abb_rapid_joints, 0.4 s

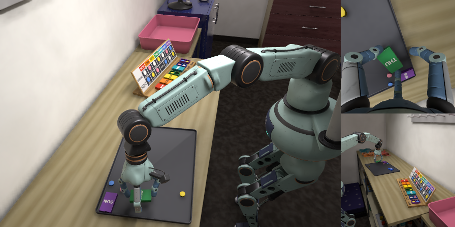R joints -42 65 39 7 64 -6, 485 522 56, -6 22 -97, 72 69 11, 68, tips 0 -45 146, 32 18 146, -39 22 146. Torso joints 272. Base. Camera 305 907 741, 17 -75 -64, -98 -22 0
MoveAbsJ [-41.8,64.8,39.2,7.4,64.2,-5.9], vmax, fine, tool0;
g_MoveTo 68.4;
Set_thumb [0.0,-45.0,146.5];
Set_index [31.8,18.3,145.7];
Set_middle [-39.0,22.2,146.3];
Set_torso [271.9];
Set_base [0.0,0.0,0.0];

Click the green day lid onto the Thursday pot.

MoveAbsJ [-38.2,54.4,56.3,8.6,57.5,-8.9], vmax, fine, tool0;
g_MoveTo 50.5;
Set_thumb [0.0,-35.5,145.4];
Set_index [28.2,16.5,144.8];
Set_middle [-29.3,13.1,144.3];
